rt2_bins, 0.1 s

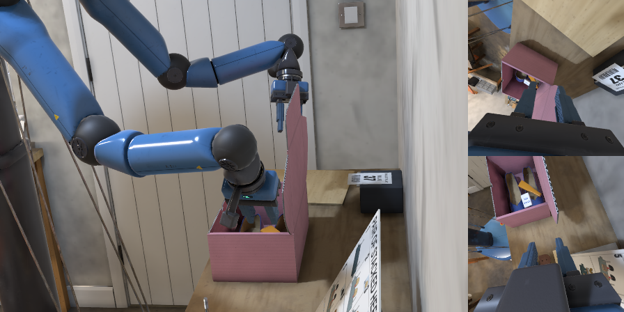R 589 -295 235, 5 57 -82, 99 -11 -1, 36. L 576 263 225, -1 -54 -84, 95 25 -17, 36. Base. Camera 818 -1494 801, -21 92 -34, 98 19 -10

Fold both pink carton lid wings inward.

0 136 130 129 126 128 134 158 139 130 132 129 119 115 158 128 128 128
